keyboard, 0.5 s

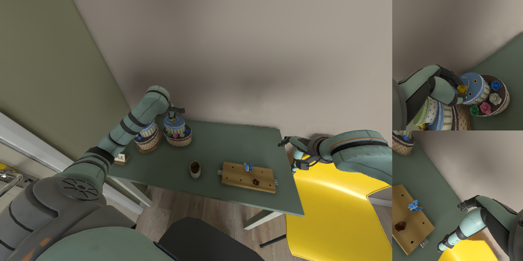R 292 407 239, 0 100 1, 2 -1 100, 81, tips 13 -11 103, 18 88 105, 3 89 106. L -132 415 458, 0 100 0, 5 0 -100, 18, tips 12 -25 104, 20 -55 105, 6 -55 105. Base. Head 27 42. Camera 580, -4 74 68, 100 5 0

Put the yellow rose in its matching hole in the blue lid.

L> f8 s1 x15 thumb 1 -1 0 middle -1 1 0
